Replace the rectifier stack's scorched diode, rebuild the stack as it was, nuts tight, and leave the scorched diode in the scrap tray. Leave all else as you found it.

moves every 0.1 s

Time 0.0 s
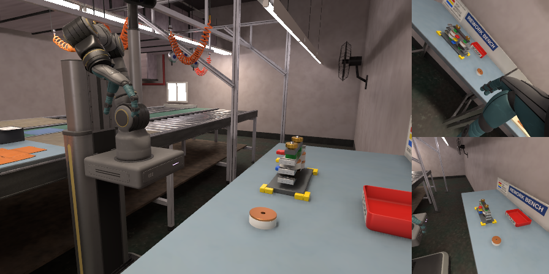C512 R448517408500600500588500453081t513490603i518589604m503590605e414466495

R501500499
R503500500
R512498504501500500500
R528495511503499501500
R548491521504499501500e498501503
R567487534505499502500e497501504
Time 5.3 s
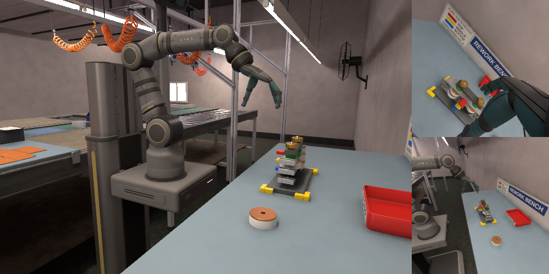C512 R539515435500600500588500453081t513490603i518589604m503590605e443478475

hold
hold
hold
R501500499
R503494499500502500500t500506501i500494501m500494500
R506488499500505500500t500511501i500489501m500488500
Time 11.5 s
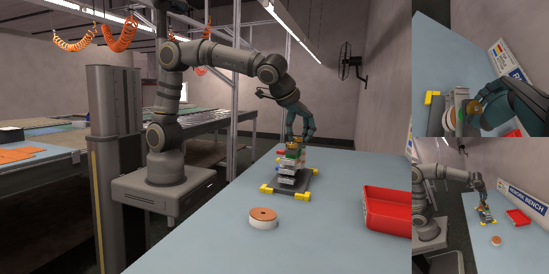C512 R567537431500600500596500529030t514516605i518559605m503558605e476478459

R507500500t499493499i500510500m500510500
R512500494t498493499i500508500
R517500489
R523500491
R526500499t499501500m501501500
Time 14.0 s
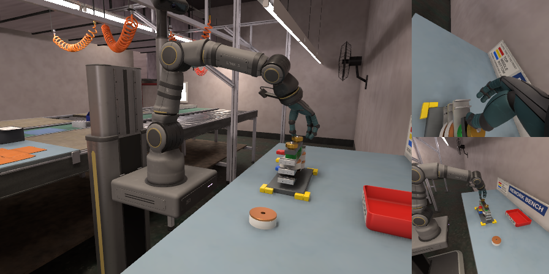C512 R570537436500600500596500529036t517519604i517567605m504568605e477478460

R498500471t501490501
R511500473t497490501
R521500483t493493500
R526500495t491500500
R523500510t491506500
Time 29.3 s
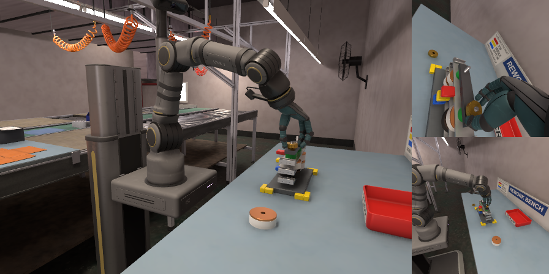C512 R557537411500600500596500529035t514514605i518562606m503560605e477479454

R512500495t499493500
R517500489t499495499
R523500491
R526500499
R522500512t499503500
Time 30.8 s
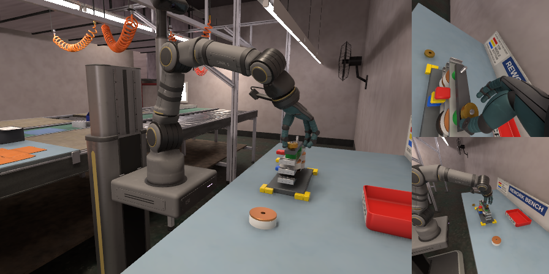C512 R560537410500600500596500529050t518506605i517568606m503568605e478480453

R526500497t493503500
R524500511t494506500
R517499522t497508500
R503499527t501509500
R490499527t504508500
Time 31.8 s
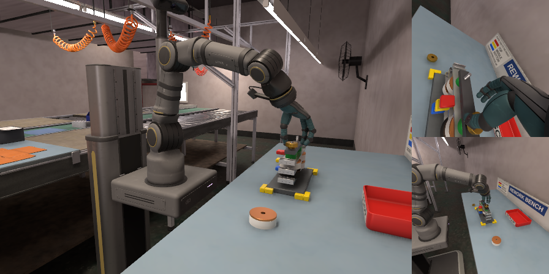C512 R559537414500600500596500529040t520515604i517568606m503568605e477479455

R510500474t496491500
R521500484t492494500
R527501496t491500500
R524500511t493504500
R517500521t496508500
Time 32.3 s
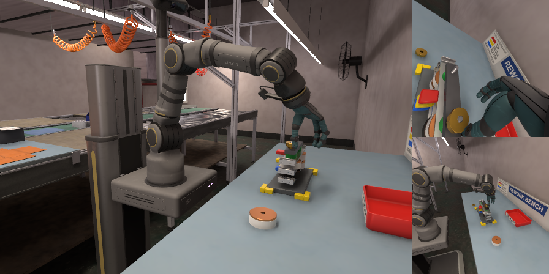C512 R566537410500600500596500529052t508503604i517568606m503568605e482481450

R503499527t500509500
R490499527t505509501
R478500518t509506501
R472500506t511500501
R475501488t509495501
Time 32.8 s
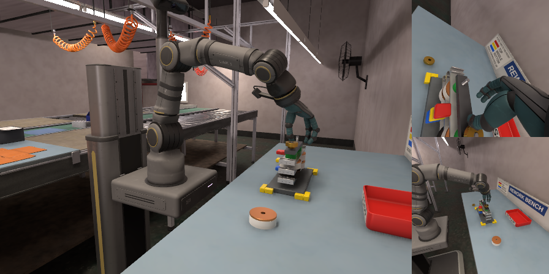C512 R561536417500600500596500529036t514519604i517568606m503568605e478479455

R484500477t505492501
R498500472t501491501
R511500474t497491501
R521500484t493494500
R526500496t492500500
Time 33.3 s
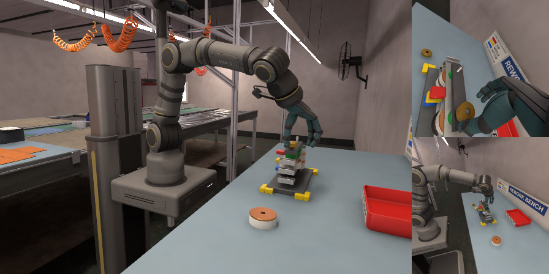C512 R562536409500600500596500529053t517502605i517568606m503568605e480480451

R524500511t492505500
R517500522t495509500
R504500527t499510500
R490499527t504510500
R478500518t509507501
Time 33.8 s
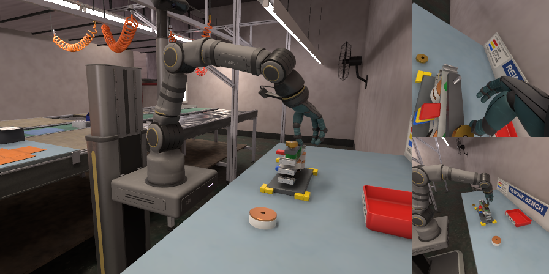C512 R566536416500600500595500530038t505517603i517568606m503568605e481480452

R471500505t511500501
R475500488t509495501
R484500477t505492501
R498500472t501491501
R511500474t497491501
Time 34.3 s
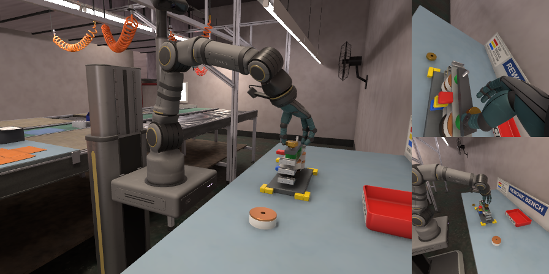C512 R559536412500600500596500529044t522511605i517568606m503568605e477479455

R521500484t493494500
R527500496t492499500
R524500511t492505500
R517500522t495509500
R503500527t499511500
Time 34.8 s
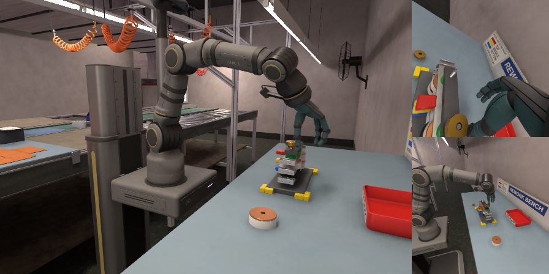C512 R567536412500600500596500529047t506508604i517568606m503568605e482481450

R490500527t504508500
R478500516t507503500
R472500503t506498501
R477500487t504497501
R483500478t501496501
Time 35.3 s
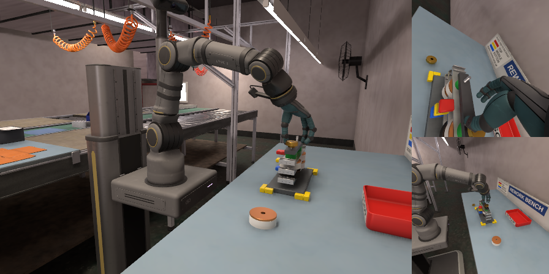C512 R559536416500600500596500529042t516514605i517568606m503568605e477479456

R488499478t499496500
R489499484
R491499492t497499500
Rt498500500
R498500499
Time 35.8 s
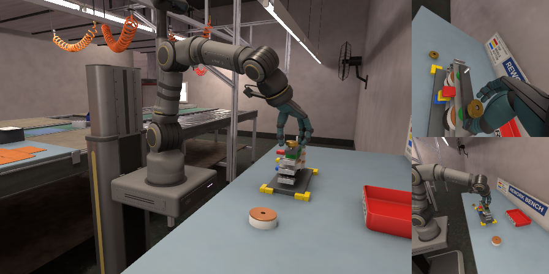C512 R555536411500600500596500529045t513510605i517568606m503568605e476479455

hold
Rt500501500
hold
Rt500505500i500495500m500495500
R501500499
R501501498t500505500i500495500m500495500
Rt500505500i500494500m500495500
Rt500504500i500493500m500495500
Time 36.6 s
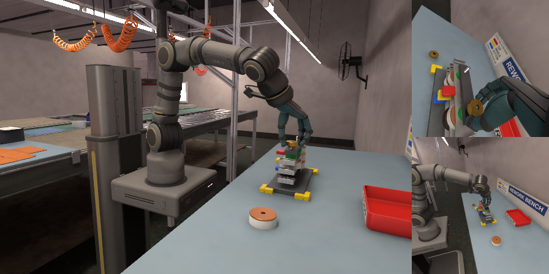C512 R556536411500600500596500529033t513516605i517562606m503562605e476479455

Rt500504500i500493500m500495500
Rt500505500i500493500m500495500
Rt500505500i500498500m500495500
Rt500500499i500499499m500495500
Rt500503499i500494498m500499499
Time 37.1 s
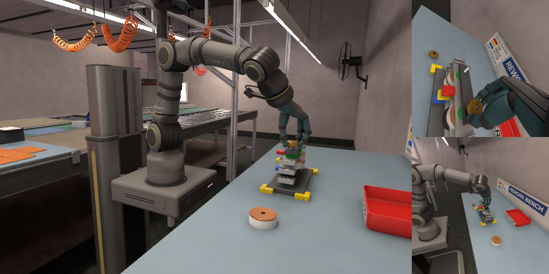C512 R556536411500600500596500529024t513519605i518557606m503555606e476479455

R500500500t500508498i500491498m500498499
Rt501513497i500488497m500497498
R500499500t501514497
R500497499t502514497
R500496499i499489497
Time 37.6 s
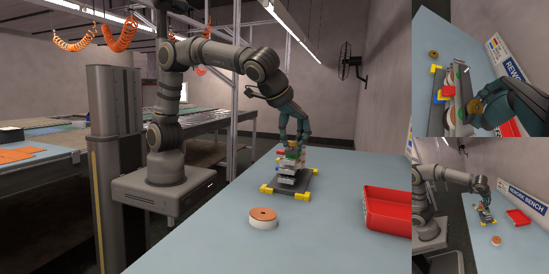C512 R556536411500600500596500529022t512520604i519555606m503554605e476479455

R500496499
R500497500t503514497i499488497
R500497500m500497499
R500498500
Rt503515496i498487496
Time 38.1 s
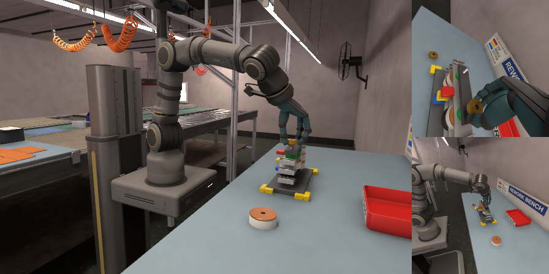C512 R556535411500600500596500529021t512521604i519555606m503554605e476479455

hold
hold
R500496499
R500493499
R500487499
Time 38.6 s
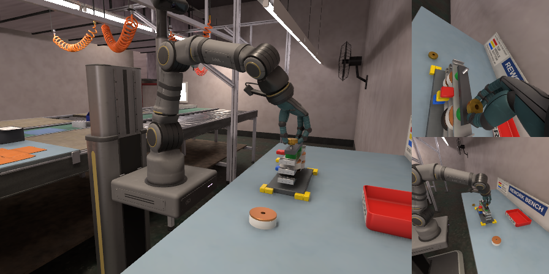C512 R556534411500600500596500529021t513521604i517556606m503553605e476479455

R499484499500501500500
R495483494500506500500
R489485487501512500500
R481495477501521500500
R474506469502529499500
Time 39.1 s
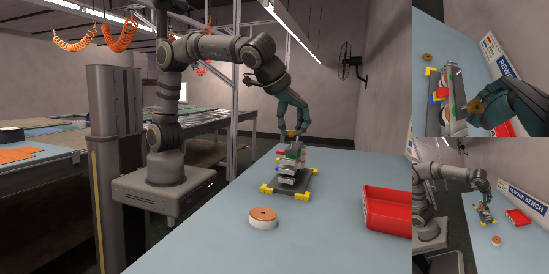C512 R553529408500600500598500519021t513521604i517556606m503553605e474478457

R469520464502534499500
R467529462502536499500
R468538462501535499500
R471545465501532499500
R475551470500527499500t501515496
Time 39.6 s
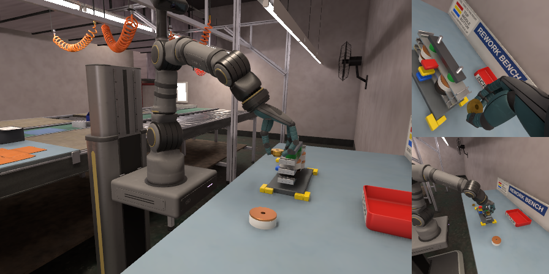C512 R541540394502600502596498473021t513521604i517556606m503553605e470477460

R480555477500522499500
R486553484500516500500
R491547490
R495536495500505501500
R498525498
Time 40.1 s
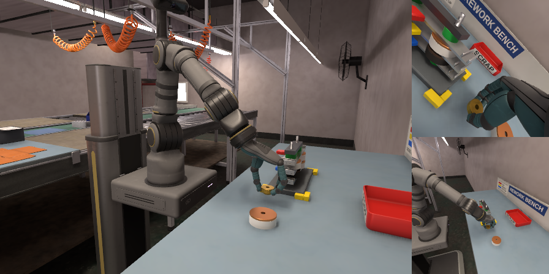C512 R535559387504600502588498453021t512521604i517556606m503554605e472478456

R499515499
R500507500
hold
R501500500
hold
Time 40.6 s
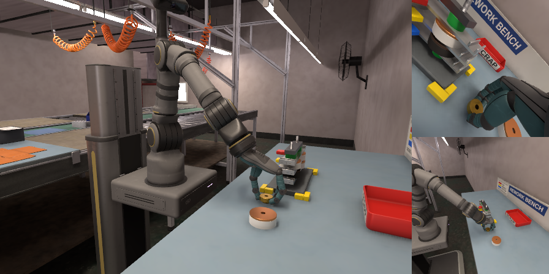C512 R535563387503600502588498453021t512521604i517556606m503554605e473478454

hold
Rt501507499i500493499m500499500
R500500500t500499500i500499500m500499500
Ri500501500m500501500
R500501500t500499500i500502500m500502500
Rt500499500i500502500m500503500
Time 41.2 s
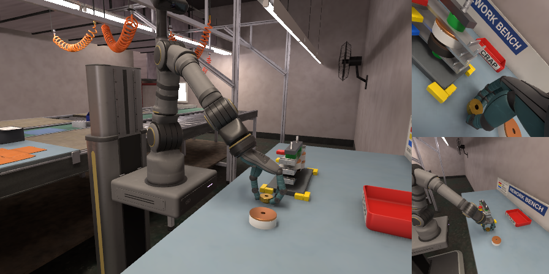C512 R535563387503600502588498453025t512519605i518557607m503555605e473478454

R500500499t500498500i500503500m500503500
R500496499t500493500i500509499m500509500
R500492499t501492500i500510499m500511500
R501485500t501494500i500507499
R501477501m501504500
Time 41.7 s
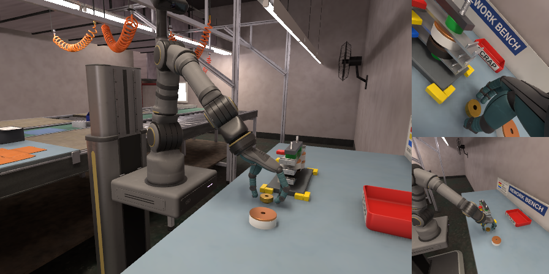C512 R535562387503600502588498453043t513511605i518567606m503566605e473478455

R503461503
R506447507
R513439516
R520439526
R528446537500500501500
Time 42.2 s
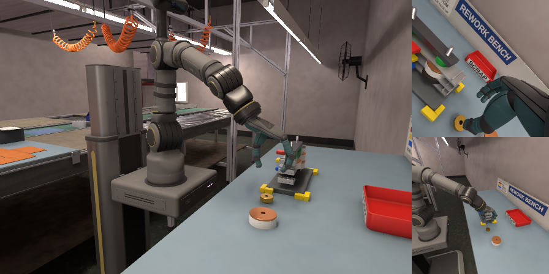C512 R538543391503600502588498453044t513511605i518568605m504567605e468477462

R534455544499500501500
R540466551499500502500
R542477554
R543493555499500502500
R540506552
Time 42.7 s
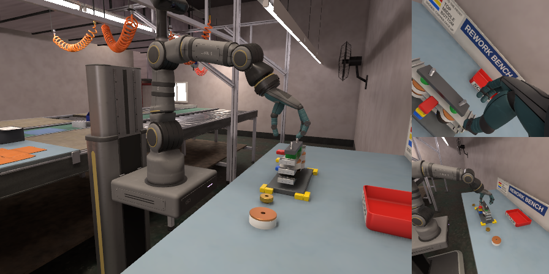C512 R553529410501600500588500453044t513511605i518568605m504567605e466477468

R530518539
R519523524
R508518510
R503511503
hold
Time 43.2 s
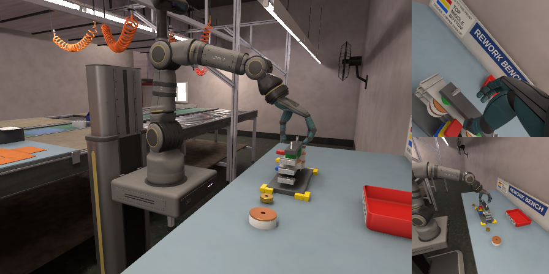C512 R561536421500600500588500453044t513511605i518568605m504567605e468477467

hold
hold
hold
R500505500t500506500i500495500m500495500
R500510500
R500513500t500506500i500495500m500495500
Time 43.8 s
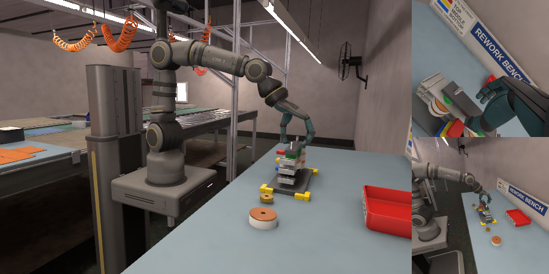C512 R561538421500600500588500453036t513515605i518564605m504563605e468477467

R500511500t500505500i500495500m500495500
Rt500505500i500495500m500495500
Rt500504500i500495500m500495500
R500501499t500505500i500495500m500495500
Rt500505500i500495500m500495500
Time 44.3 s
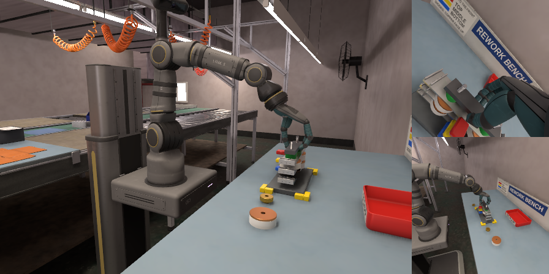C512 R561540421500600500588500453024t513521605i518557606m504557605e469477467

Rt499500500i500494500m500501500
Rt500506498i500497499m500499499
Rt501514496i500493497m500496498
Rt502521493i500489496m500493498
Rt502521493i499487496m500493498
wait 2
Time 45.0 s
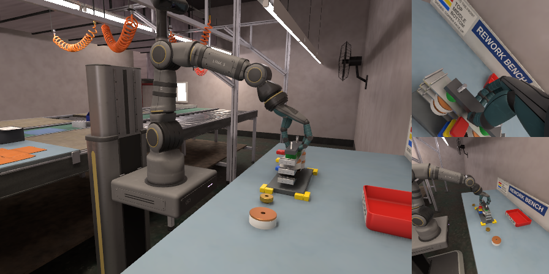C512 R561540421500600500588500453021t513523604i517556605m504556605e469477467

R501492499
R501483499
R501470499
R502461501
R509462505
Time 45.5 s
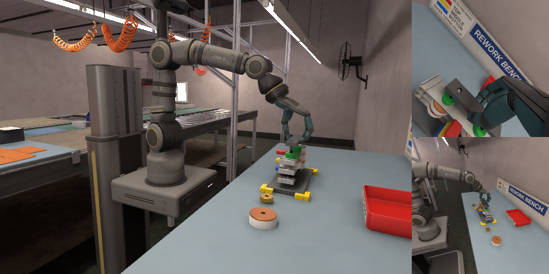C512 R561534421500600500588500453021t513523604i517556605m503556605e468477467

R519470512
R534486521
R546500530
R554513536
R556522539
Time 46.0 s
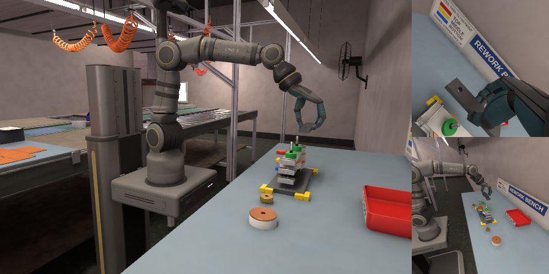C512 R574528429500600500588500453021t513523604i517556605m503556605e475478463

R555528540e543513478
R553532540
R551535539
R549538539
R545543538
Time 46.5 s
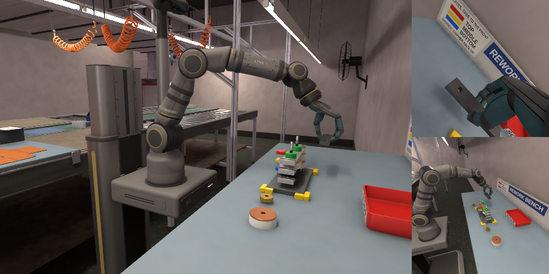C512 R595540444500600500588500452021t513523604i517556605m503556605e493484455

R541548536t501519494m500492497
R531550528
R522549520
R512540511
R505529505
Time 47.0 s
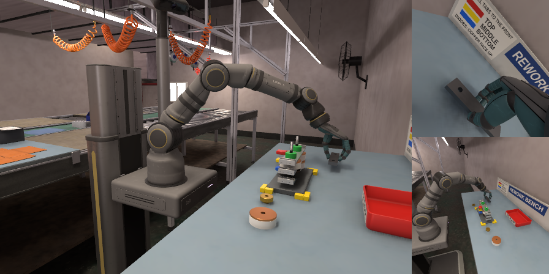C512 R607558454500600500588500452021t513523604i517556605m503556605e507493457

R501517501
hold
hold
hold
R499500499t500515496i500490497m501494498
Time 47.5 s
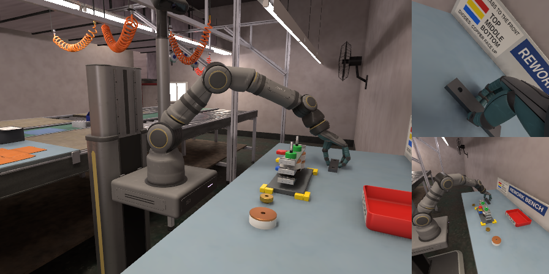C512 R608564455500600500588500453021t513523604i517556605m503556605e509494457

R499501499t500505499i500496499m500498499
Rt500499500i500501500m500501500
Rt500499500i500502500m500501500
Rt500498500i500502500m500502500
R500499499t500498500i500503500m500503500
R500492500t500494500i500506500m500506500
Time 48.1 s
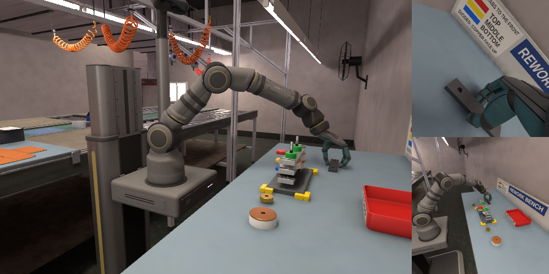C512 R608564455500600500588500453025t513521604i517558605m503558605e509494457

R499483499t500489500i500511500m500510500
R493470496t500491500i500508500m500507500
R485461490t500495500i500504500
R473456482t500499500
R463454476
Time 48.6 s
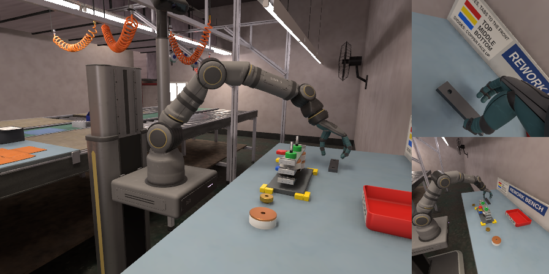C512 R605553453500600500588500453044t513511604i517567605m503567605e503490457

R455456472
R451459470
R449462468
R448465467
R446468466
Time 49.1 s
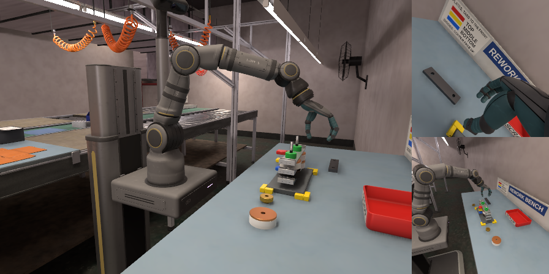C512 R586537442501600500588499453044t513511604i517568605m503567605e484480459

R446473466
R452482469
R460493475
R475509483
R487521491
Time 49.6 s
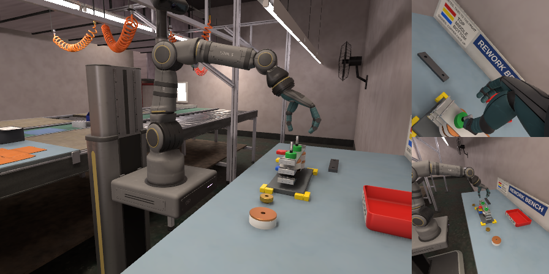C512 R568531431501600500588499453044t513511604i517568605m503567605e470477467

R496526496
R499523498
R499515499
hold
R500503500
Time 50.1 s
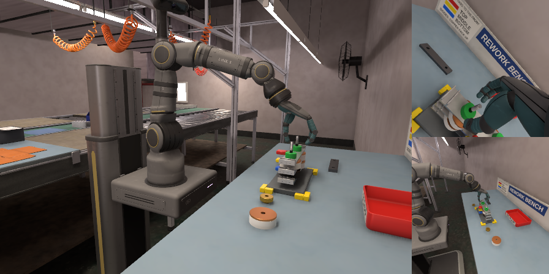C512 R566539430500600500588500453044t513511604i517568605m503567605e470477467

hold
hold
hold
R500506499t500505500i500495500m500495500
R500512499
R500514499t500505500i500495500m500495500
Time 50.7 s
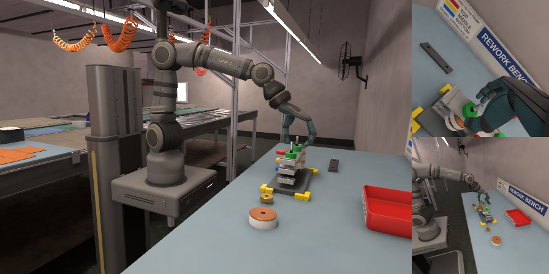C512 R566540431500600500588500453037t513514604i517564605m503564605e470477467

R501512499t500504500i501495500m500495500
Rt500504500i501495500m500495500
Rt500504500i500495500m500495500
Rt500504500i500495500m500495500
Rt500504500i500495500m500495500
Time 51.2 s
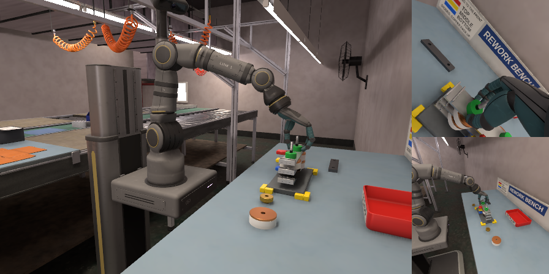C512 R567544430500600500588500453025t513519605i518557605m503556605e471477466

R500500499t499499500i500494500m500495500
Ri500499500m500494500
Rt500505499i500497499m500499499
Rt501512498i500496498
hold
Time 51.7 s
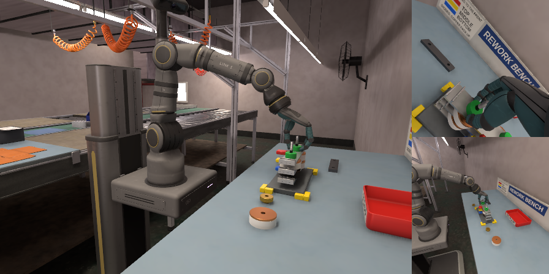C512 R567544430500600500588500453022t513519605i518554605m503553605e471477466

Ri499495499m500498499
hold
Rm500497499
R500497499i500493498
R500493499
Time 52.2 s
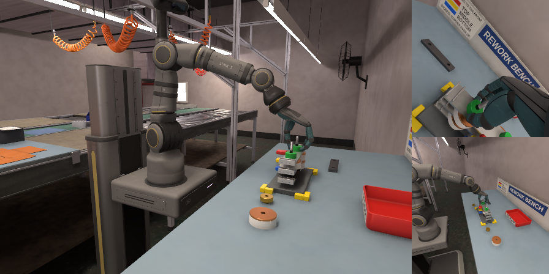C512 R567543430500600500588500453021t513521605i518555606m503554605e471477466

R500485499t501510498
R500476500m501497499
R500470500
R500466499
R505471504t501511497
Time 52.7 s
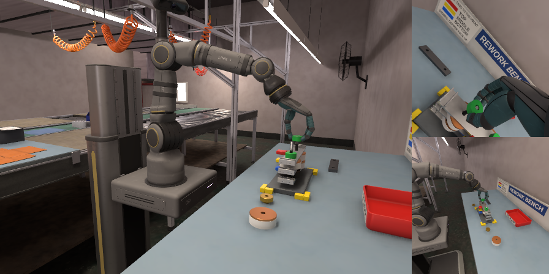C512 R566535431500600500588500453021t513520605i518554605m504554605e469477467

R513480513i499493498
R523494526
R532507538m500496499
R536518546
R538524551t501512498
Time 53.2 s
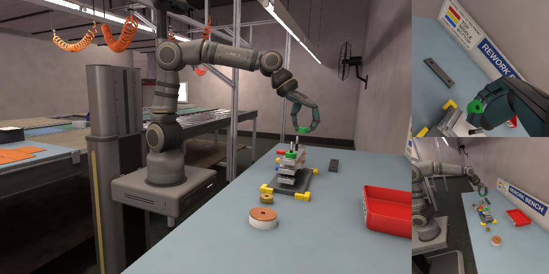C512 R575532440500600500588500453021t513521604i518555605m504554605e474478465

R537528553i500492498
R536530554
R534532555
R532533554
R530535554
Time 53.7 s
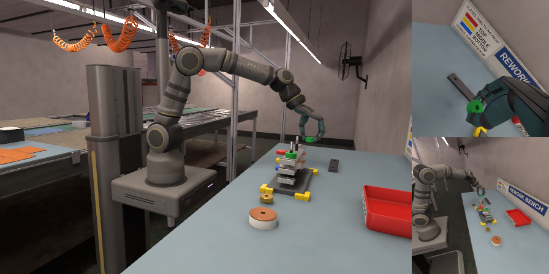C512 R589544461500600500588500453021t513521605i518554606m504554605e489482460

R528537554
R524538550e541522507
R519538544
R513534532
R507527518
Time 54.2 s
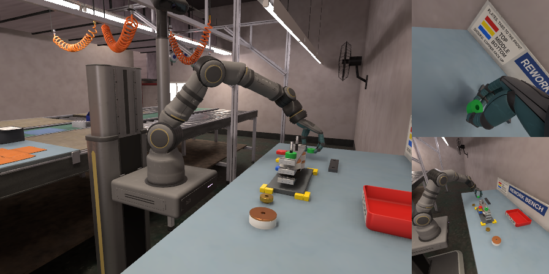C512 R599559480500600500588500452021t513521605i518554606m504554605e504490463

R503518507
R501510501
hold
R500501499
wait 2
Rt501506499i499496499m500498499
R500501499t500499500i500499500m500499500
Ri500501500m500501500
